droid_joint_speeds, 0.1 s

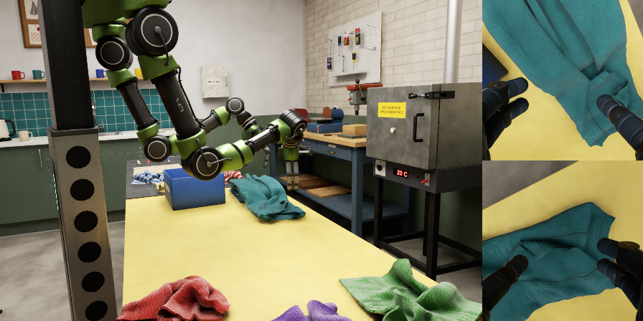R joints 3 13 99 34 -89 126, 572 -185 914, 0 0 -100, -54 -84 0, 70, tips 0 -44 146, 12 43 147, -12 43 146. L joints -22 14 107 19 -85 153, 536 3 968, 1 1 -100, 61 -79 0, 69, tips 0 44 145, 12 -42 146, -12 -42 147. Torso joints 661. Base. Camera -231 -1195 1227, 50 85 -17, 86 -51 -4

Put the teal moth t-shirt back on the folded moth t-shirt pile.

[0.12, 0.07, -0.08, 0.09, -0.14, -0.20, 0.45, 0.000, 0.000, 0.000, 0.000, 0.000, 0.000, 0.000, 0.000, 0.000, -0.35, 0.00, -0.11, 0.13, 0.06, -0.21, 0.45, 0.000, 0.000, 0.000, 0.000, 0.000, 0.000, 0.000, 0.000, 0.000, 0.000, 0.000, 0.000, 0.00]
